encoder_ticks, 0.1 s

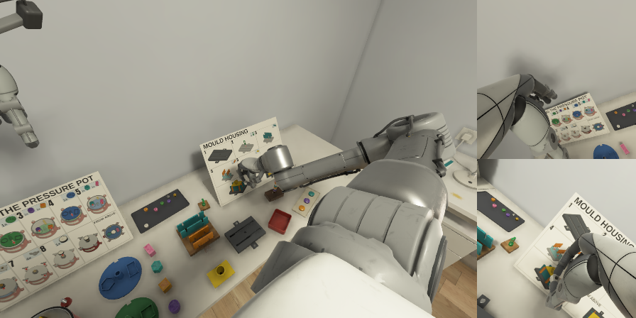R joints -22 82 -22 117 11 -32 76, 438 -538 170, 6 -1 -100, 99 -16 6, 2, tips 17 37 122, 19 63 123, 7 48 68, -11 47 60. L joints 109 33 -66 85 -105 94 -106, 595 -82 604, 0 0 -100, -100 0 0, 104, tips 9 10 133, 25 -112 135, 6 -113 135, -11 -113 131. Torso joints 897. Base. Camera 107 -69 803, 47 -59 -66, -78 -62 0
1795,2984,1799,3382,2178,1681,2913,2,17,37,122,19,63,123,7,48,68,-11,47,60,3286,2421,1302,3010,855,3116,836,104,9,10,133,25,-112,135,6,-113,135,-11,-113,131,897,0,0,2048

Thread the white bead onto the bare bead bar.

1687,2983,1895,3361,2173,1678,2967,0,18,46,119,21,55,119,7,48,68,-11,47,60,3286,2421,1302,3010,854,3117,836,104,9,10,133,25,-112,135,6,-113,135,-11,-113,131,897,0,0,2048
